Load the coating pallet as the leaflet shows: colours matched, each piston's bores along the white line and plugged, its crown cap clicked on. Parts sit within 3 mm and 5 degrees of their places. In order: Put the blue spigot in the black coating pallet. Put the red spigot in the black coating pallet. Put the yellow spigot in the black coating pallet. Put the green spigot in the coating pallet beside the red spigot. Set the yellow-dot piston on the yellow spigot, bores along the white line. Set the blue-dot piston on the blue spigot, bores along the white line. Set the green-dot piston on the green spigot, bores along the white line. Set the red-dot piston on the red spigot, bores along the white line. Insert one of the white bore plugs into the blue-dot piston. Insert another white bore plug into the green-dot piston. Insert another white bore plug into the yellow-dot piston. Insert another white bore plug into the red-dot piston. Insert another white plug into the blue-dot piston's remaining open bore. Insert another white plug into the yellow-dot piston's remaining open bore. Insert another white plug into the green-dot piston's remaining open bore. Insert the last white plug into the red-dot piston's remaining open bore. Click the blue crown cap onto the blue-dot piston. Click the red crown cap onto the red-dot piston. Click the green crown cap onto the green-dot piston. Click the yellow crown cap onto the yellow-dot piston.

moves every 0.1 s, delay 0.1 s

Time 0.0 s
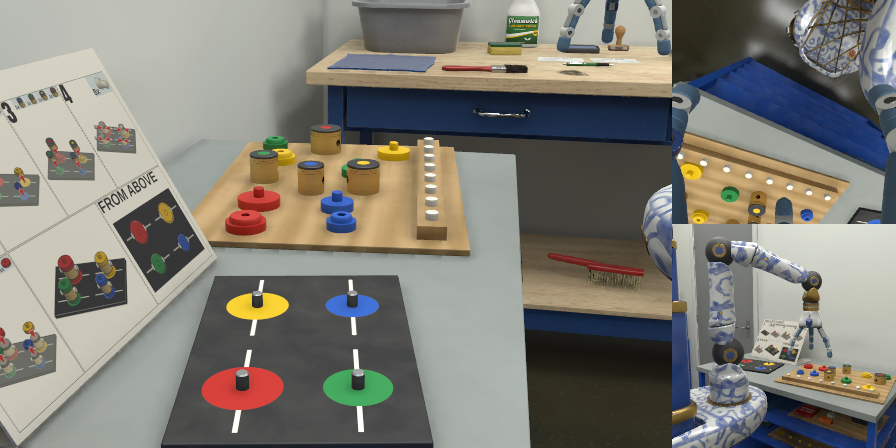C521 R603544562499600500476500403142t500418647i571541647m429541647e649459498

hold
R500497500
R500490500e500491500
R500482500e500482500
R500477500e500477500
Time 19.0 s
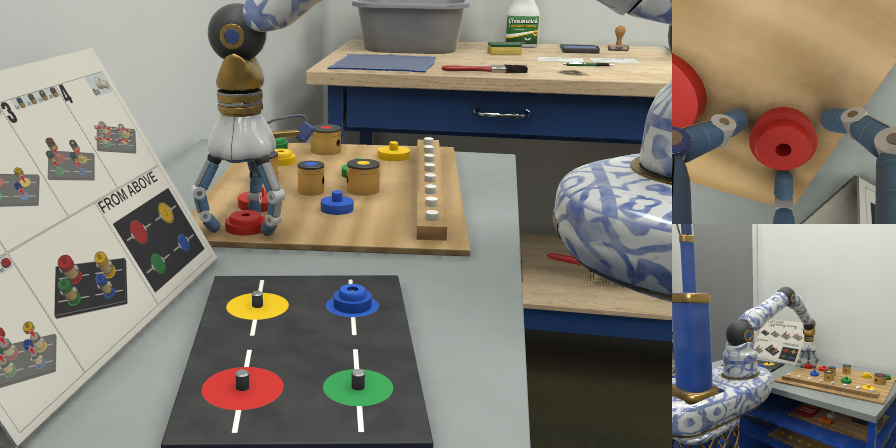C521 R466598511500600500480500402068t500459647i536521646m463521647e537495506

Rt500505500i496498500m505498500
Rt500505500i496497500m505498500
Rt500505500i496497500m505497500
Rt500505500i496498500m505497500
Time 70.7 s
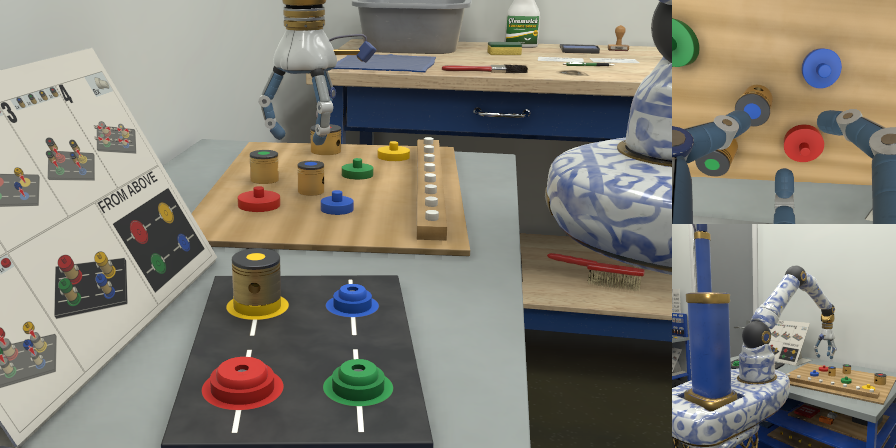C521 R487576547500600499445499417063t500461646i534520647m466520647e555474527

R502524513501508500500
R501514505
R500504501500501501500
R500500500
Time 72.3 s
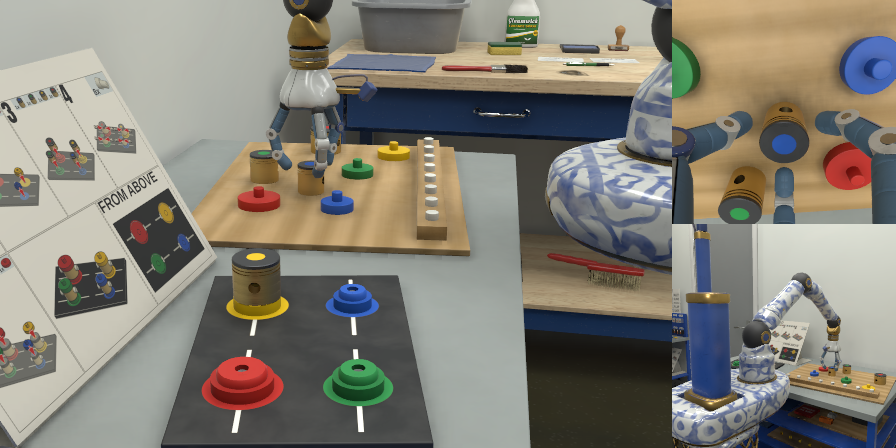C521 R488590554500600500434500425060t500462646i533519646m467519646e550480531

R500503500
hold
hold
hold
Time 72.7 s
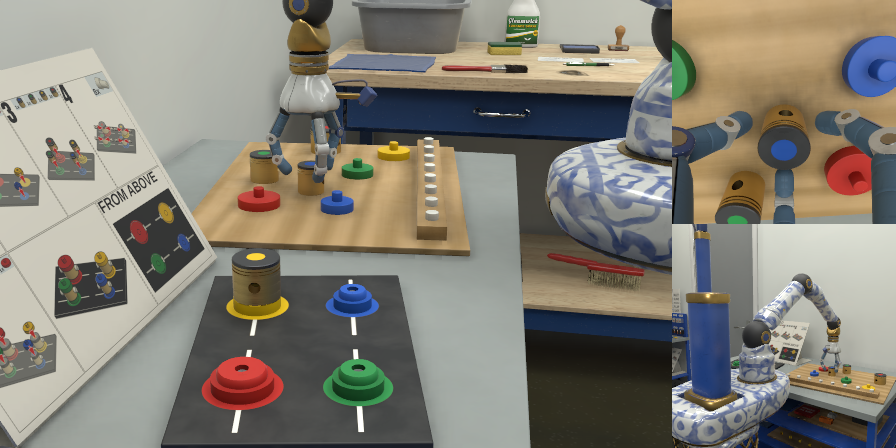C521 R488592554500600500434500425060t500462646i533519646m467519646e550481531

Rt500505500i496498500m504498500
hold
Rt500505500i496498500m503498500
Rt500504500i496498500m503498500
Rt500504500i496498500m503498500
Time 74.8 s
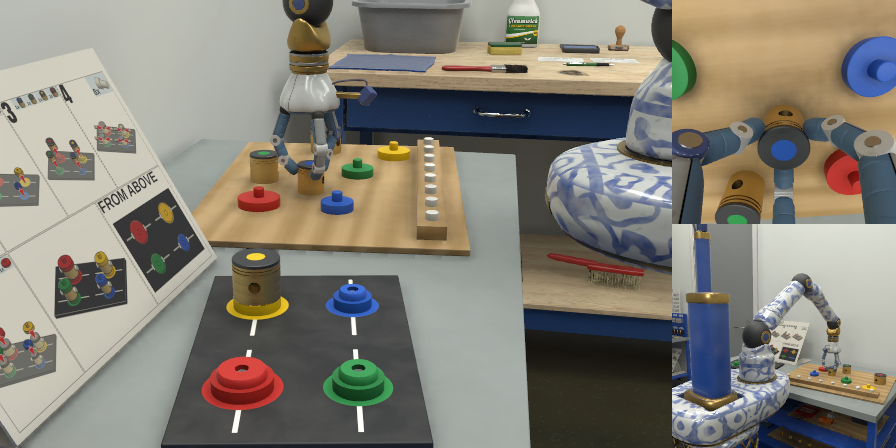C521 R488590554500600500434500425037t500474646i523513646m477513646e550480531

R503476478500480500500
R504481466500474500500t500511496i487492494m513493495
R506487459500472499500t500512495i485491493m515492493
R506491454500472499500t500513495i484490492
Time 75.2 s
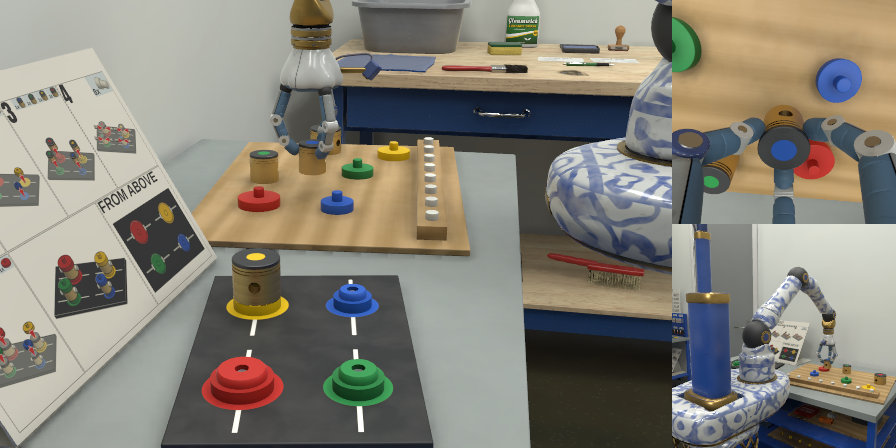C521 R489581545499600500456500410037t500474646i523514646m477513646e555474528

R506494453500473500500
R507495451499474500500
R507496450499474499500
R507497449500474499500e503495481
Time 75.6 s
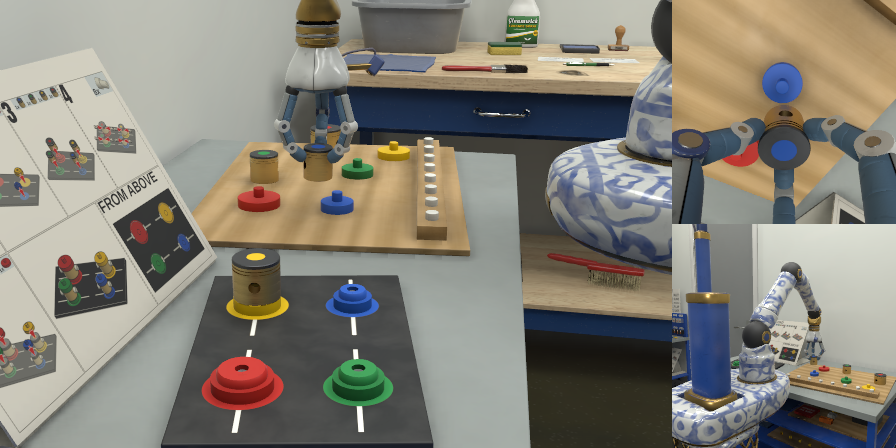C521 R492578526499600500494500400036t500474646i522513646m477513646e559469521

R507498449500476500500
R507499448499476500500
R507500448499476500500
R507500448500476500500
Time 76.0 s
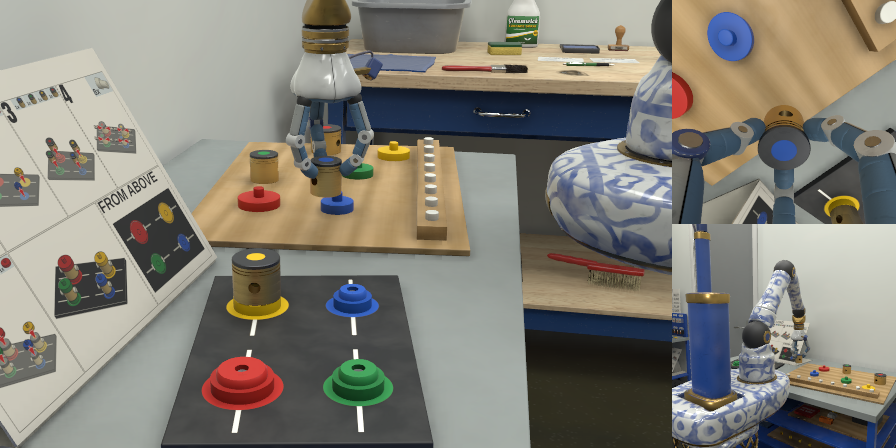C521 R495577504500600500530501405036t500474646i522513646m477513646e560467514

R507500447500477500500
R507500446499477500500
R507501447499477500500
R507502447500478500500
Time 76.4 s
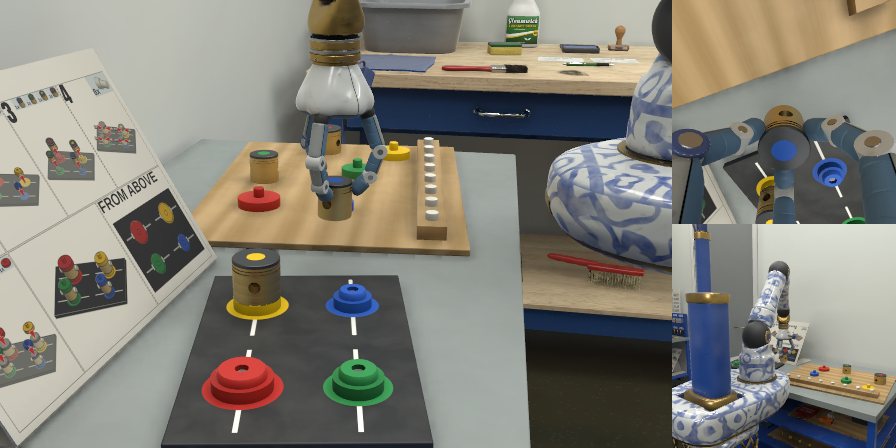C521 R498578481500600500561501421036t500474646i522513646m477513646e559468507

R508503447500478500500
R507505449499479500500
R506507455499482500500
R505509465499486500500
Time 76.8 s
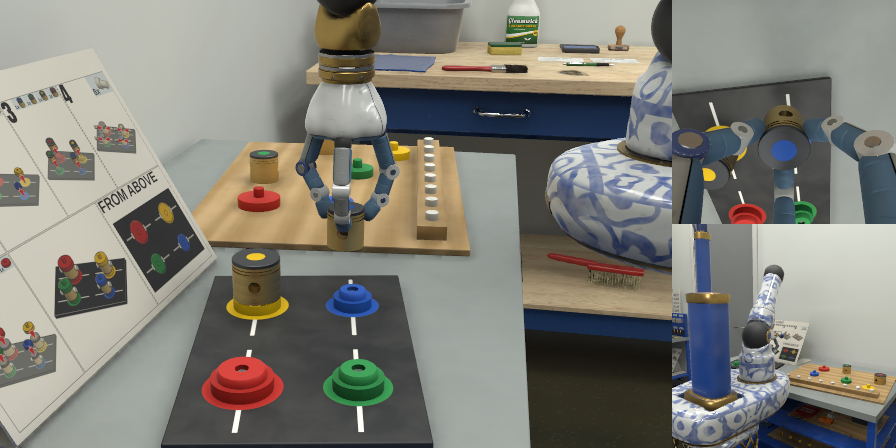C521 R501579459500600500583500444036t500474646i522513646m477513646e556472499

R503509476500490500500
R502506488
hold
R500499501499500501500
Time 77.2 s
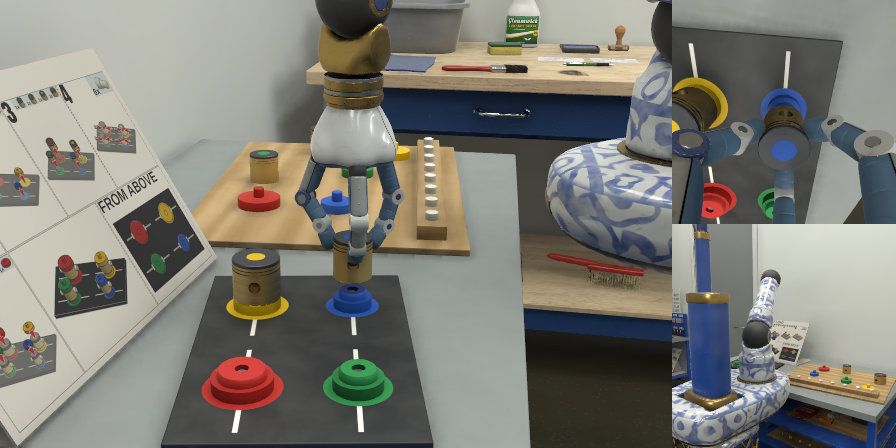C521 R502583448500600501591500457036t500474646i522513646m477513646e553476493

R500499501
hold
hold
R500501500500500499500
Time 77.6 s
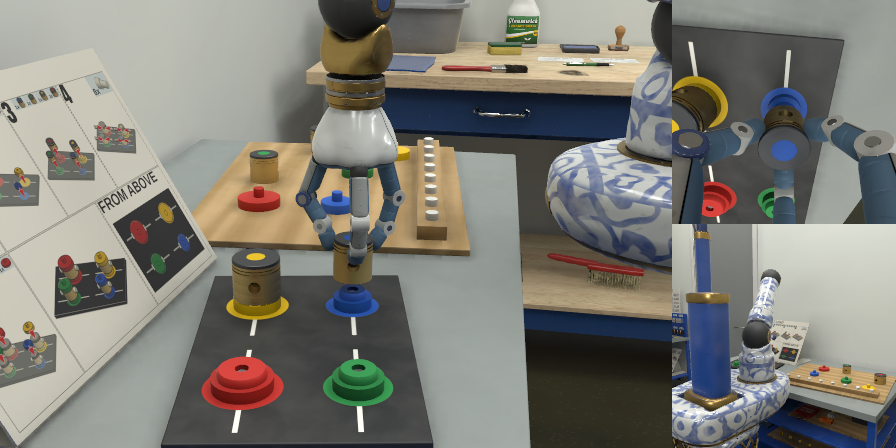C521 R502583448499600500591501458036t500474646i522513646m477513646e553475494

R500504500501500499500
R499505500501500499500
R500505500
R500505500
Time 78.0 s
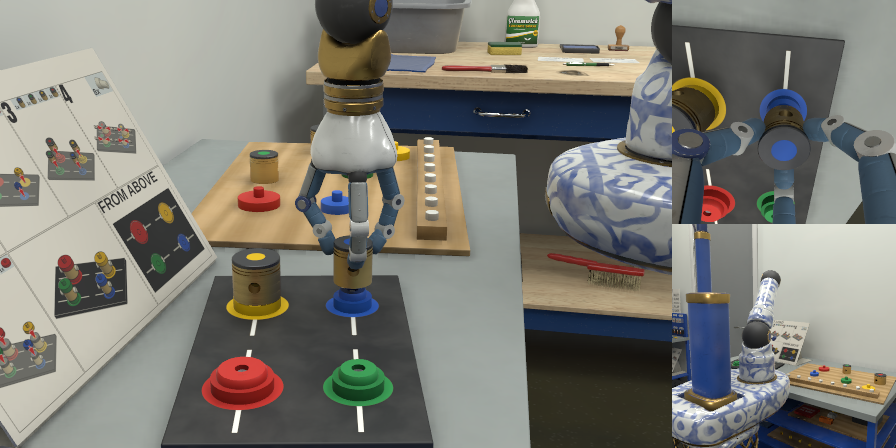C521 R502584448500600501591500458036t500474646i522513646m477513646e552477493

R500505500500499500500
R500505500
R500505500500500500500
R500505501
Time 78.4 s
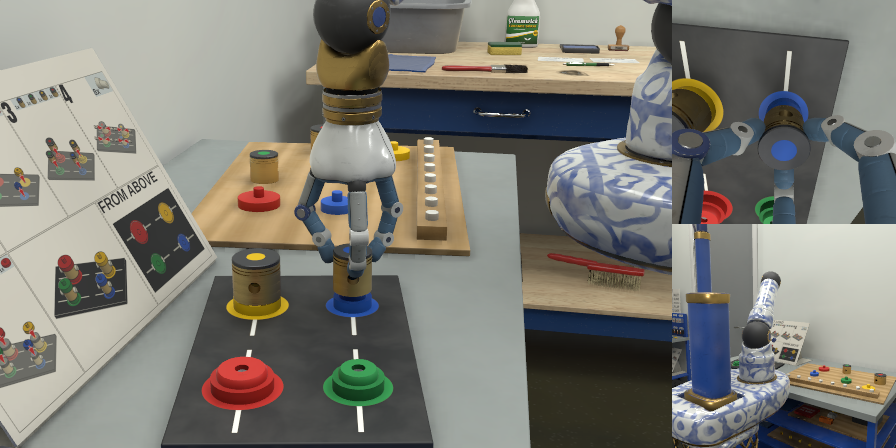C521 R502587448501600501591500458036t500474646i522513646m477513646e551478493

R500505500
hold
R500499500
hold
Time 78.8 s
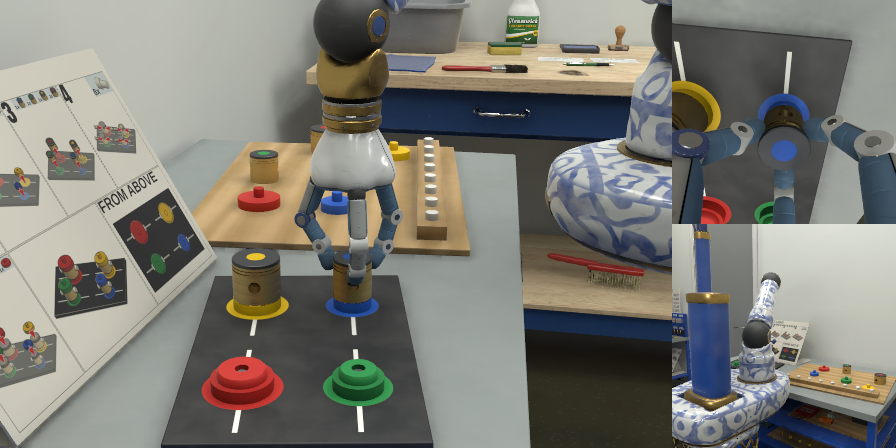C521 R502588448501600501591500458036t500474646i522513646m478513646e551479492

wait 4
Rt500512496i485491493m514493494
Rt500506498i493495497m507497497
Rt500499500i500500501m500500501
Ri501500500m499500500
R501499500t500498500i501501500m499500500
R500498500i501501499m499501499
R500495500t500497500i502501500m498502500
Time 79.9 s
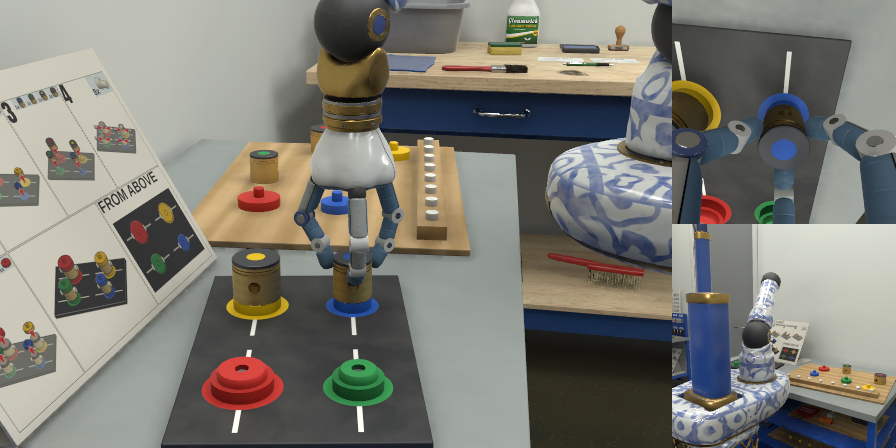C521 R502588448501600501591500458041t500471646i524514647m476514646e551479492

R500488500t500491500i508504500m492505500
R500479501500501500500t500489500i510505500m490505500
R499467506500507500500m492504500
R496459514501514501500
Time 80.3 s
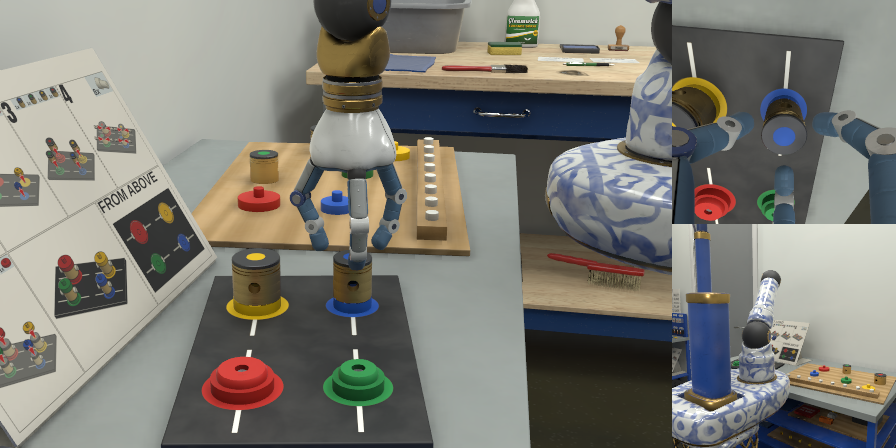C521 R502582448500600501590500457059t500462646i532519647m468519646e553476493

R492463528501519501500
R489474541500522501500
R487484549500523501500
R486490553501523502500
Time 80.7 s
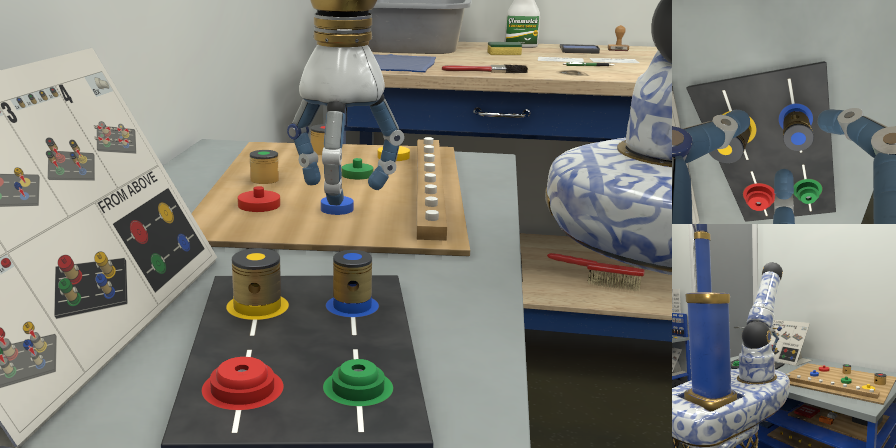C521 R498568462499600501574502433065t500460646i535520646m465520646e559469499

R485494555501523502500
R485497557500522501500
R485499557500521501500
R484500557500521502500
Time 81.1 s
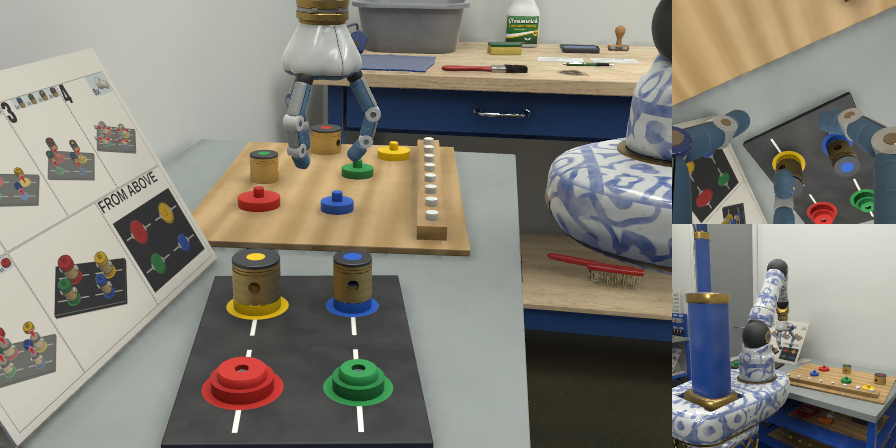C521 R492566485497600502549503413065t500460646i535520646m465520646e562466507

R484502557500520502500
R484503557500519502500
R484504558500519502500
R484504558500519502500
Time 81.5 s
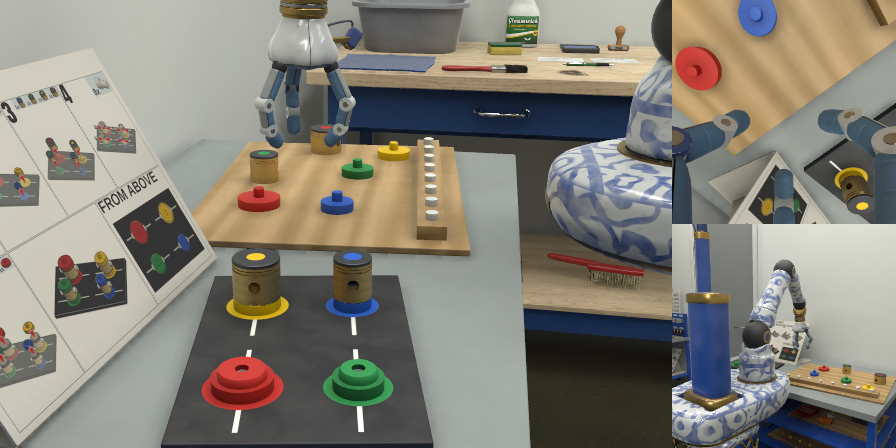C521 R485567509495600502521503402065t500460646i535520646m465520646e561467515

R484506558500519502500
R484507559500519502500
R484508558500518502500
R484510559500518502500
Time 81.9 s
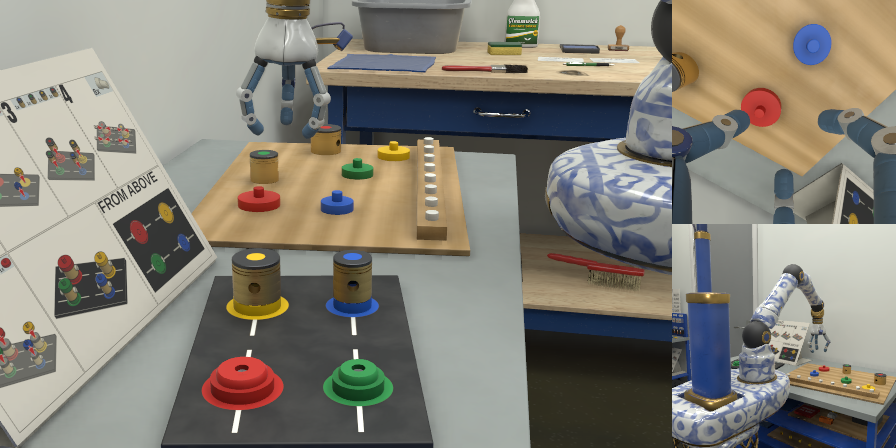C521 R478569533494600503494502400065t500460646i535520646m465520646e556472523

R485513558500518502500
R485515557500517503500
R485519553500516503500
R487522546500514502500
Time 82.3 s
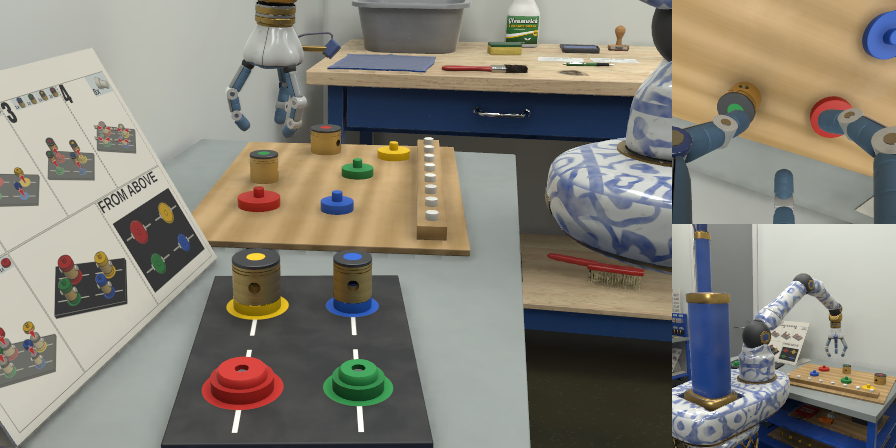C521 R472575558492600504469501405065t500460646i535520646m465520646e550481533

R491524532500510502500
R495522518500507502500
R498513507
hold
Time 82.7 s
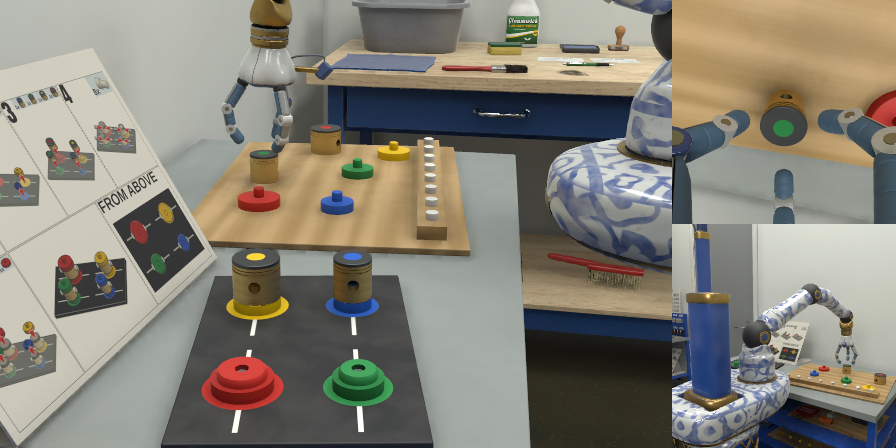C521 R469584570491600504456500410065t500460646i535520646m465520646e545492540

R500500500
hold
hold
R499502499
R499504499
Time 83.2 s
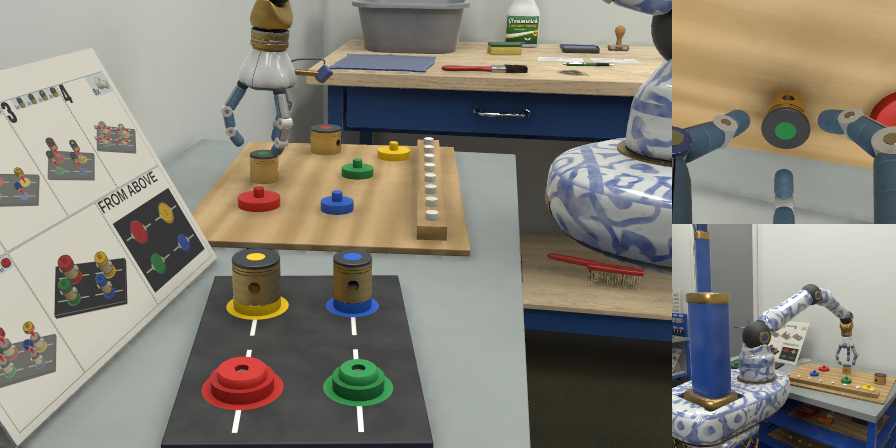C521 R468585570491599504456500410065t500460646i535520646m465520646e545493540

R499505500
R500505500
R501506500
R501506500
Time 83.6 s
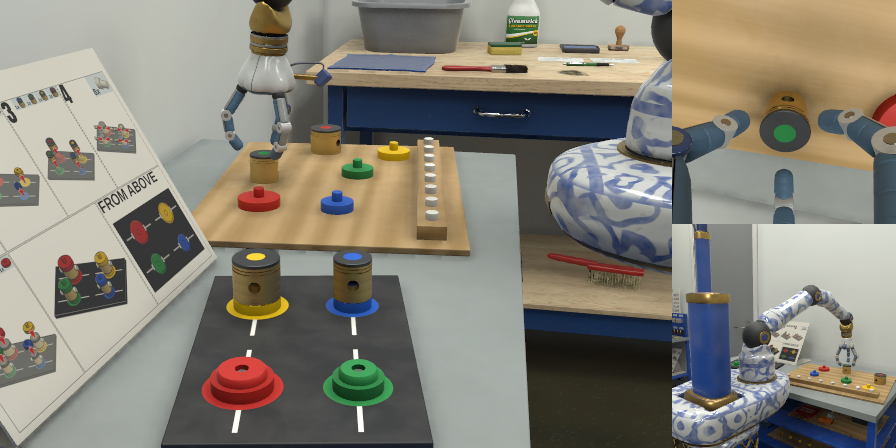C521 R468587570491599505456500410065t500460646i535520646m465520646e545494540

R500506500
R500506500
R500505500
R500505500
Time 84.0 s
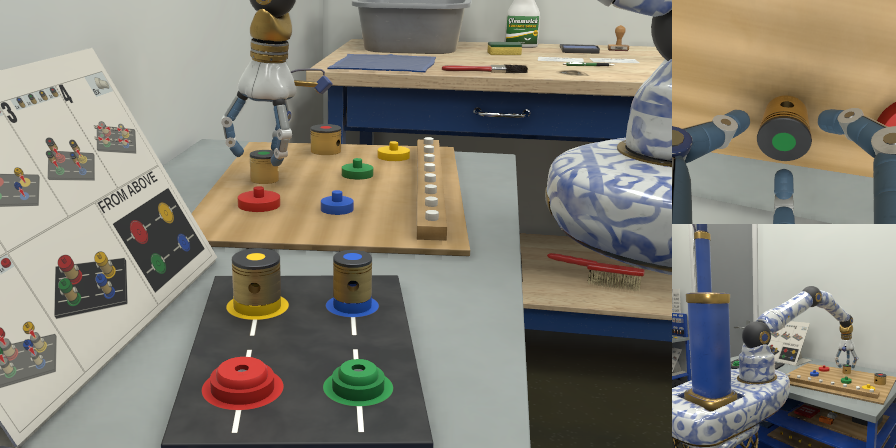C521 R468589570491599504456500410065t500460646i535520646m465520646e544495541

R500505500
R500505500
hold
hold
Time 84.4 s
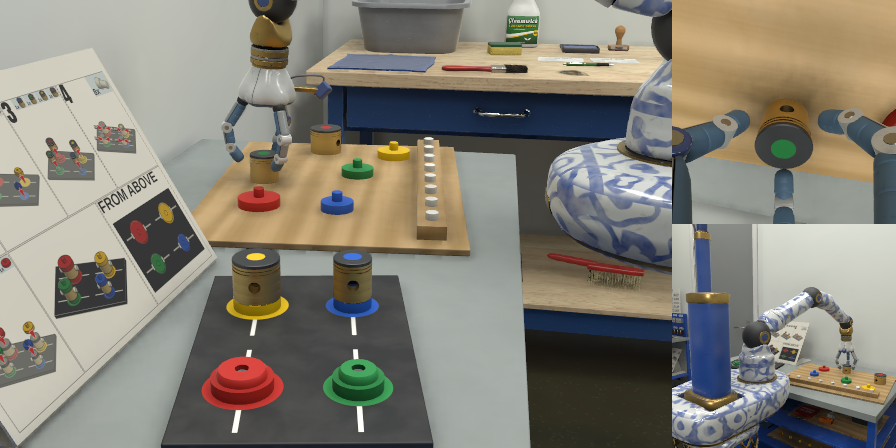C521 R468592570491599505456500410065t500460646i535520646m465520646e544496541

R500500500
hold
Rt500502500i498499500m502499500
Rt500505500i496498500m504498500
hold
Rt500505500i496498500m504498500
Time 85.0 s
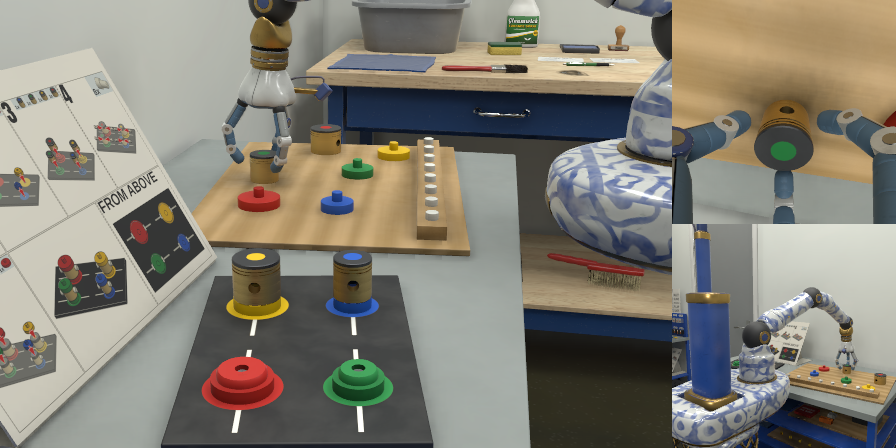C521 R468592570491599505456500410061t500462646i533519646m467519646e544496541

Rt500504500i496498500m503498500
Rt500504500i496498500m503498500
Rt500504500i496498500m503498500
Rt500504500i496498500m503498500
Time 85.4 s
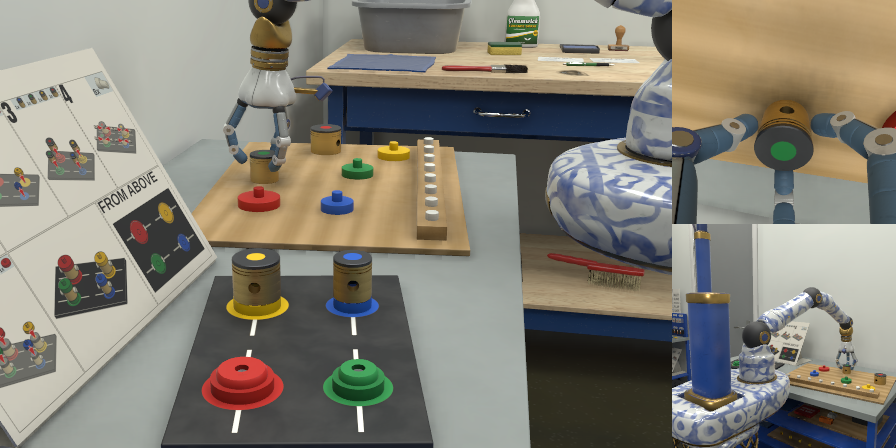C521 R468592570491599505456500410050t500468646i529517646m471517646e544496541

Rt500504500i496498500m503498500
Rt500499500i501500500m503498501
Ri501500500m503498501
Rt500505499i494496498m504498499
Rt500511497i487492495m511494495
Rt500515495i482490493m516491492
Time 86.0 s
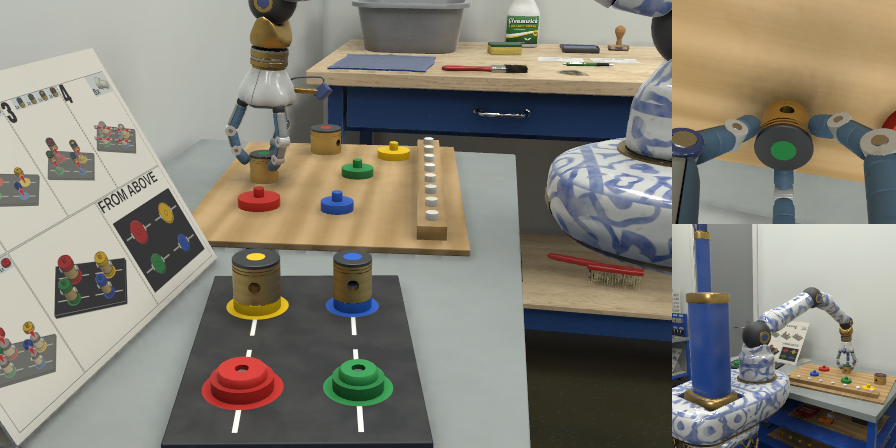C521 R468592570491599505456500410045t500470647i527516647m475514647e544496541

Ri483490493
hold
Rm514492494
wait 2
R500489499
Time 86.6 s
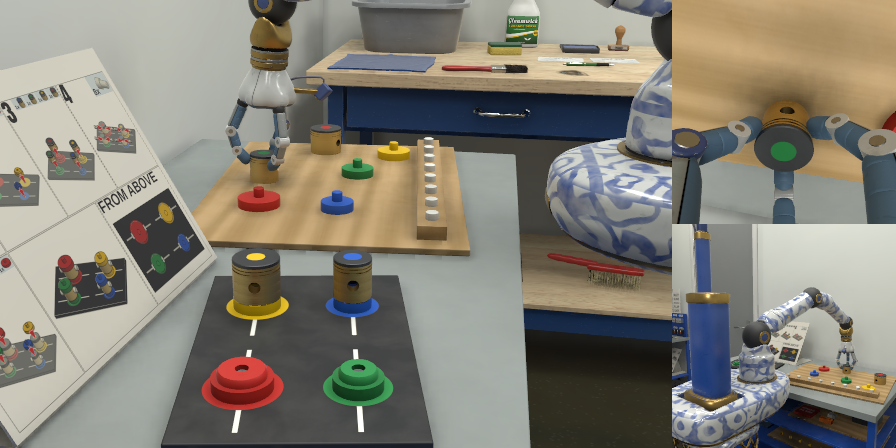C521 R468592570491599505456500410041t500471646i525515646m476514646e544496541

R501478498500498500500
R502467491500493500500
R504462481500488499500
R507466467500484498500e511473483
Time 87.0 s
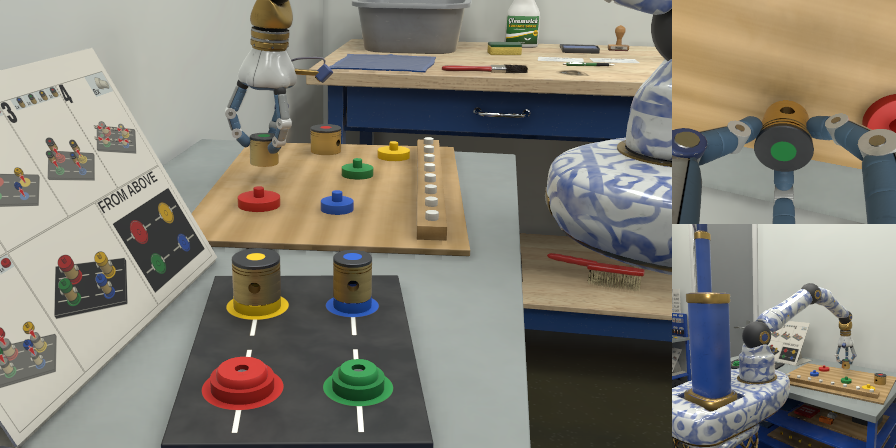C521 R469582568490599504462500408041t500471646i525515646m476514646e546492540

R510475455500481498500e512472479
R511483448500481499500e513473479
R512487445499481499500e512477480
R512491444499482499500
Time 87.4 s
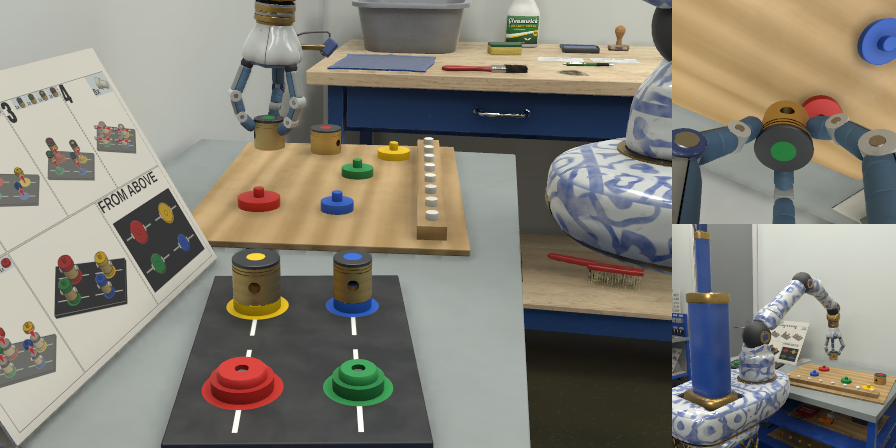C521 R473573548491600502487501401041t500471646i525515646m476514646e551480532

R512494443499483498500
R512495443500483499500
R512496442500483499500
R512497442499484499500
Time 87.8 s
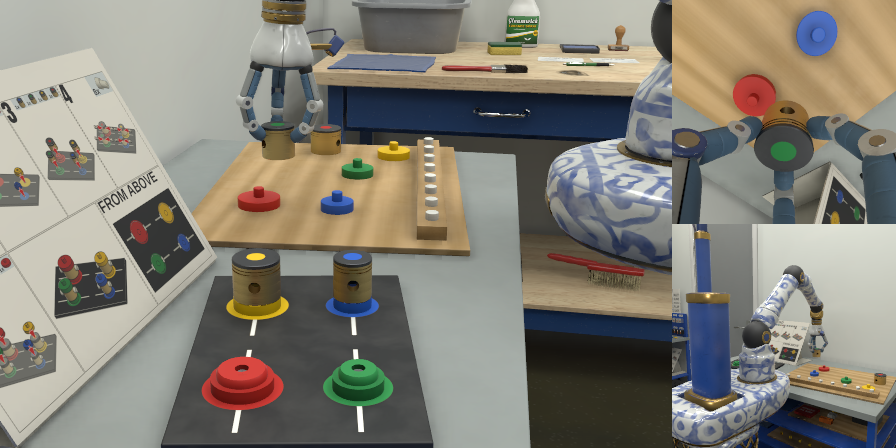C521 R478570524492600500513501401041t500471646i525515646m476514646e556473524

R512498442499484499500
R512499442499485499500
R512498441499485500500
R512499442499485500500
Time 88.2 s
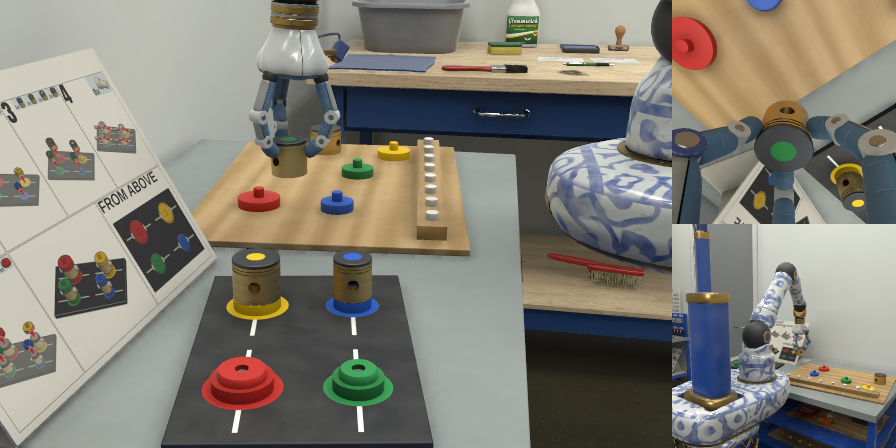C521 R483570500493600498535500406041t500471646i525515646m476514646e558469516

R512500442499485500500
R512501442499485500500
R513502441500486500500
R513502441499486500500
